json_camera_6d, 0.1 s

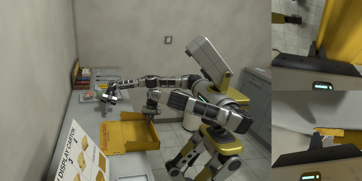R -204 146 1260, -14 86 -49, 94 28 21, 0. L 92 210 1195, -5 90 43, -98 3 -18, 9. Base. Camera 733, 5 -90 -44
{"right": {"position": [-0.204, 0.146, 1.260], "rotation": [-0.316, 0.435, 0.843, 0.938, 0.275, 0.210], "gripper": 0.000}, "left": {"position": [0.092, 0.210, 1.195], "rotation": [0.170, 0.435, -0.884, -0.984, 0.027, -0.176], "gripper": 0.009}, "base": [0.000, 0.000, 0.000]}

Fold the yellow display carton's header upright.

{"right": {"position": [-0.203, 0.165, 1.254], "rotation": [-0.309, 0.439, 0.844, 0.939, 0.280, 0.198], "gripper": 0.000}, "left": {"position": [0.091, 0.211, 1.196], "rotation": [0.170, 0.436, -0.884, -0.984, 0.027, -0.176], "gripper": 0.006}, "base": [0.000, 0.000, 0.000]}
